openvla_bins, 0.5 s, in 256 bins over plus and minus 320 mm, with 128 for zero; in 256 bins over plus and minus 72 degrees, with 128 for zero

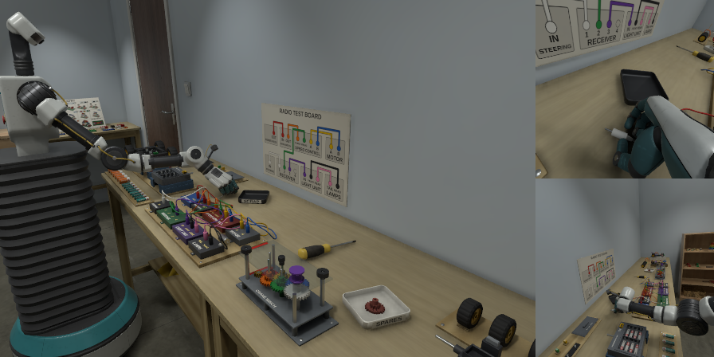R -162 63 1550, 25 77 59, 82 16 -55, 8, tips 18 31 107, 18 64 108, 6 44 74, -10 40 66, -21 39 60. Base. Camera 533, -3 -95 -31

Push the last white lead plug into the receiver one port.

129 128 129 128 128 128 22 128 128 128 128 128 128 128 128 128 128 128 128 128 128 128 128 128 128
